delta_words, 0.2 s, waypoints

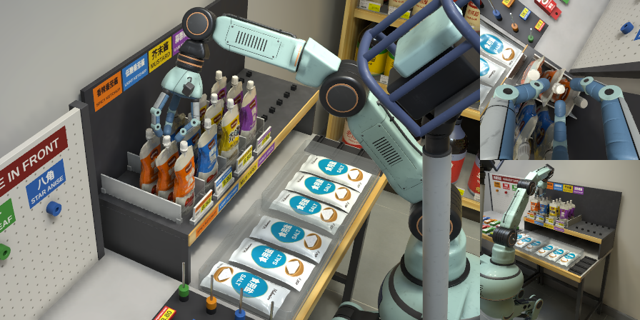R -125 840 1227, -26 87 -43, -91 -8 40, 34, tips 0 -25 147, 21 12 147, -22 13 147. Base. Camera 1214, 3 60 80, 100 -4 0

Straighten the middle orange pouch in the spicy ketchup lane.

R right 12 up 27 near 2 tipaway 1 open 16t500488500i510506500m490506500 B500500500
